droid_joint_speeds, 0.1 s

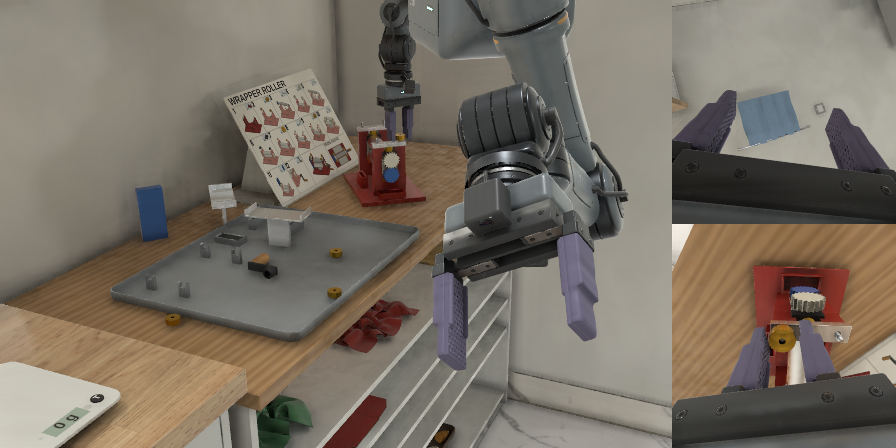R joints 94 136 -122 101 -62 -8 126, 16 -649 1012, 0 0 -100, 95 30 0, 33. L joints -20 0 66 134 0 -70 -10, 161 702 1208, 19 82 -54, -77 47 44, 94. Torso joints 625. Base. Camera 331 1212 1499, -8 -93 -35, -99 10 -4

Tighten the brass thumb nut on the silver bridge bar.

[-0.45, -0.17, -0.04, 0.09, 0.41, 0.20, -1.82, 0.65, 0.01, 0.00, 0.01, 0.00, -0.01, 0.00, 0.00, 0.00, -0.001, 0.000, 0.000, 0.00]
